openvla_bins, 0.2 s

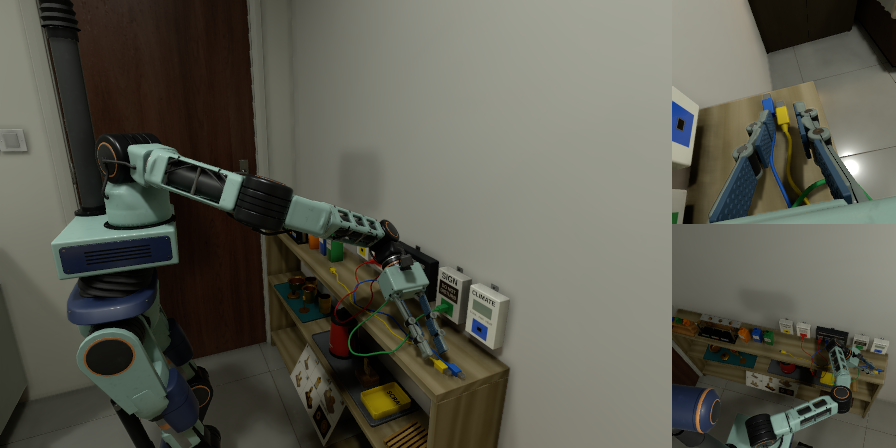R 203 255 765, 32 80 -51, -91 10 -40, 28. Base. Camera 501, 0 -96 -28

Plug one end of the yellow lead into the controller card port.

130 137 125 129 127 127 51 128 128 128
